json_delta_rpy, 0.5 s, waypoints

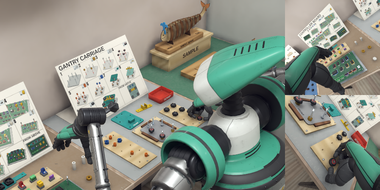R 408 -337 844, 3 0 -100, 92 39 3, 18, tips 17 24 106, 17 70 108, 6 44 74, -10 41 66, -21 39 60. L 362 380 1116, 0 0 -100, -100 0 0, 96, tips 15 12 123, 21 -106 124, 4 -106 125, -13 -107 122, -28 -104 102. Base. Camera -592 1088 2065, 58 -61 -53, -73 -68 -1

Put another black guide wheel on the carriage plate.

{"right": {"position": {"x": 0.1, "y": 0.0, "z": -2.3}, "rotation": {"roll": 0.0, "pitch": 0.1, "yaw": 0.0}, "grip": 0.12, "thumb": {"thumb_x": 0.4, "thumb_y": 1.4, "thumb_z": -0.2}, "index": {"index_x": 0.8, "index_y": -4.7, "index_z": -0.2}, "middle": {"middle_x": 0.0, "middle_y": 0.0, "middle_z": 0.1}, "ring": {"ring_x": 0.0, "ring_y": 0.0, "ring_z": 0.2}, "little": {"little_x": 0.2, "little_y": 0.0, "little_z": 0.0}}, "left": {"position": {"x": 0.6, "y": -0.3, "z": -0.2}}, "base": {"forward": 0.0, "left": 0.1, "turn_left": 0.0}}
